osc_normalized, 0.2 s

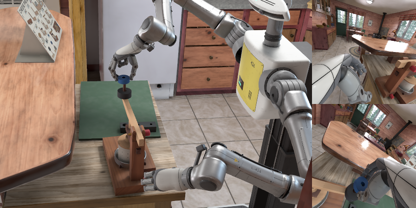R 625 -65 349, -1 0 -100, 98 -19 -1, 39, tips 14 24 134, 26 79 135, 7 78 135, -11 47 60. L 562 405 219, 4 -72 -70, -100 -4 -1, 58, tips 13 -14 134, 25 -88 135, 7 -88 135, -12 -89 131. Base. Camera 812 1472 1163, -18 -84 -52, -98 18 5

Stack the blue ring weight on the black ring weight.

[-0.008, -0.009, -0.023, -0.021, 0.002, 0.000, 0.53, 0.000, 0.000, 0.000, 0.000, 0.000, 0.000, 0.000, 0.000, 0.000, 0.000, 0.000, 0.000, 0.000, 0.000, 0.000, 0.000, 0.000, 0.000, -0.13, 0.000, 0.000, 0.000, 0.000, 0.000, 0.000, 0.000, 0.000, 0.000, 0.000, 0.000, 0.000, 0.000, 0.000, 0.000]
